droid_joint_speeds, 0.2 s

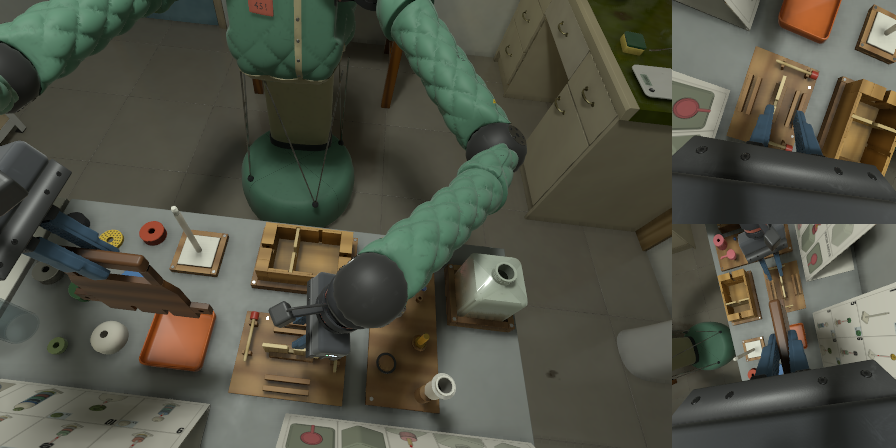R joints 90 21 -54 68 -87 103 -38, 941 -57 1128, 2 42 -91, 100 -4 0, 14. L joints 75 33 -59 80 -91 90 -42, 937 148 891, 4 -42 -91, -100 -9 0, 28. Torso joints 493. Base. Camera 1087 186 1485, -52 1 -86, -7 100 5

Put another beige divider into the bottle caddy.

[0.00, 0.00, 0.00, 0.00, 0.00, 0.00, 0.00, 1.00, 0.02, -0.11, -0.02, -0.31, 0.09, 0.11, -0.56, 0.74, 0.000, 0.000, 0.000, 0.00]
